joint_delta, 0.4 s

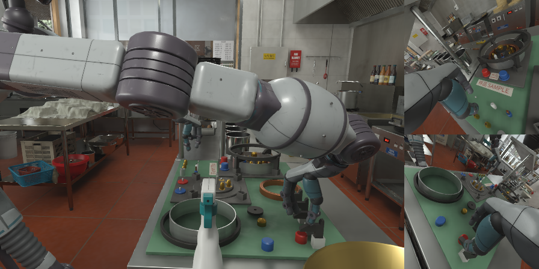R joints 110 25 -112 45 -39 76 76, 855 -187 97, 3 -3 -100, -37 93 -4, 44, tips 22 26 153, 30 91 155, 6 91 155. L joints 117 73 -116 127 38 -82 109, 595 405 127, 4 2 -100, -72 -69 -5, 16, tips 22 -33 153, 23 -84 155, 8 -54 92. Torso joints 482. Camera 530 -848 466, 8 97 -22, 100 -9 1

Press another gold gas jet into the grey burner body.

R462471515419522543452507t497493502i500500500m500500500 L461553485478466512540501t500500500i500501500m500500500 T497
